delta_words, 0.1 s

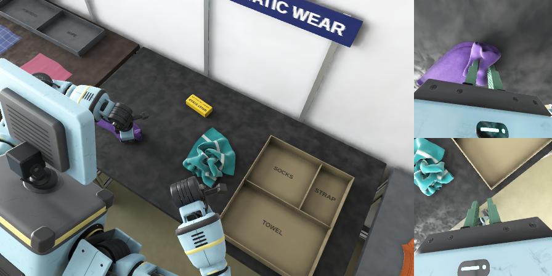R -5 991 342, 22 97 12, 51 -1 -86, 20. L -320 1163 724, -3 98 18, 20 18 -96, 22. Base. Camera 1184, 0 85 52, 100 0 0

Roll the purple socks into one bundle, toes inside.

R right 0 L left 2 down 3 away 5 tipaway 0 close 6
